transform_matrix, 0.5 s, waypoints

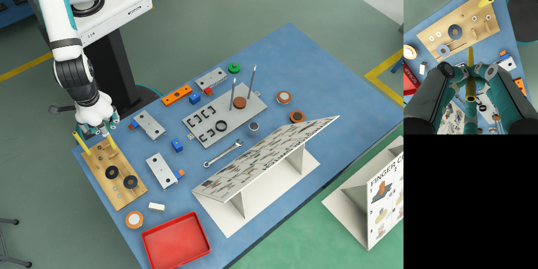R 490 -222 219, 0 0 -100, -5 100 0, 7, tips 0 -11 146, 10 -4 147, 7 10 146, -7 10 146, -11 -4 147. Base. Camera 1035 -326 1025, -36 33 -87, 67 74 0
matrix: -0.999 -0.050 0.003 0.490 -0.050 0.999 0.000 -0.222 -0.003 0.000 -1.000 0.219; gripper: 0.007; thumb: 0.000 -0.011 0.146; index: 0.010 -0.004 0.147; middle: 0.007 0.010 0.146; ring: -0.007 0.010 0.146; little: -0.011 -0.004 0.147
base: 0.000 0.000 0.000

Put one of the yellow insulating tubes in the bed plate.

matrix: -0.986 0.165 0.001 0.522 0.165 0.986 0.000 -0.089 -0.001 0.000 -1.000 0.265; gripper: 0.000; thumb: 0.000 0.003 0.136; index: -0.011 0.006 0.132; middle: -0.006 -0.010 0.131; ring: 0.005 -0.009 0.131; little: 0.011 0.007 0.131
